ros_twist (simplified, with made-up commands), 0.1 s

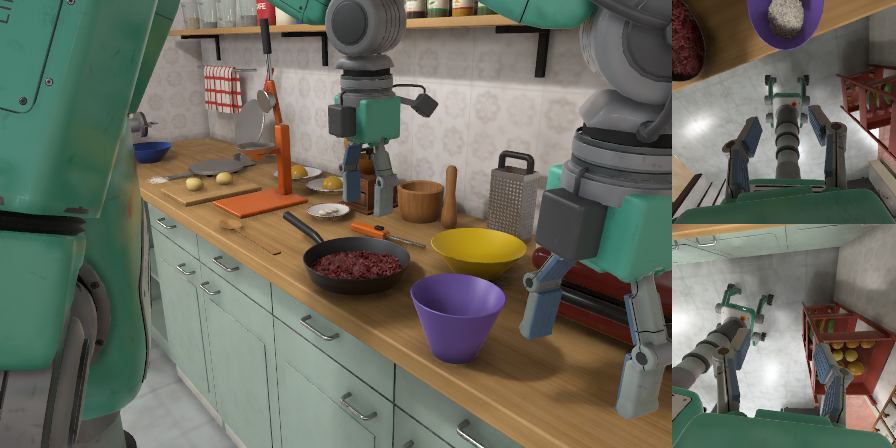R 401 -351 253, -1 5 -100, 3 -100 -5, 76. L 388 13 265, 1 2 -100, 22 -98 -1, 59. Base. Camera 140 -589 469, 30 89 -34, 94 -33 -2

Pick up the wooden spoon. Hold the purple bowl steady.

right_twist: {linear: {x: 0.079, y: 0.148, z: -0.029}, angular: {x: 0.20, y: 0.08, z: 0.11}}
right_gripper: {position: 0.036}
left_twist: {linear: {x: -0.021, y: 0.232, z: -0.059}, angular: {x: 0.10, y: 0.01, z: 0.62}}
left_gripper: {position: 0.040}
cmd_vel: {linear: {x: 0.000, y: 0.000}, angular: {z: 0.00}}
